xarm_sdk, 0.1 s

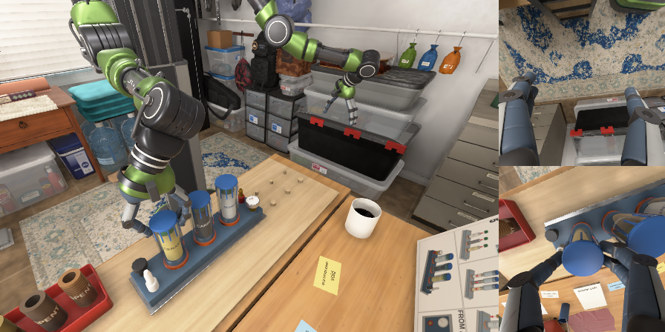R 658 -228 1014, 0 1 -100, 0 100 1, 47, tips 0 -32 145, 12 32 146, -12 32 146. L 442 593 970, 0 0 -100, -100 0 0, 126, tips 0 75 145, 12 -74 147, -12 -74 147. Base. Camera 1014 -248 1383, -68 44 -59, 55 84 -1
right.set_servo_cartesian([658.4, -227.7, 1014.4, 179.3, 0.2, 179.7])
right.set_gripper_position(318)
right.move_thumb(0.0, -32.2, 144.7)
right.move_index(11.5, 32.3, 146.2)
right.move_middle(-11.5, 32.1, 146.5)
left.set_servo_cartesian([441.9, 593.1, 970.0, 179.9, -0.1, -90.0])
left.set_gripper_position(850)
left.move_thumb(0.0, 75.2, 145.4)
left.move_index(11.5, -74.1, 146.5)
left.move_middle(-11.5, -74.1, 146.5)
base.move(0.0, 0.0, 0.0)

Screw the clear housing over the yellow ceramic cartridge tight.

right.set_servo_cartesian([657.6, -227.7, 1015.0, 179.8, 0.0, 152.2])
right.set_gripper_position(214)
right.move_thumb(0.0, -16.1, 140.7)
right.move_index(11.5, 19.8, 143.7)
right.move_middle(-11.5, 19.6, 144.0)
left.set_servo_cartesian([441.8, 593.2, 970.0, 179.9, -0.1, -90.0])
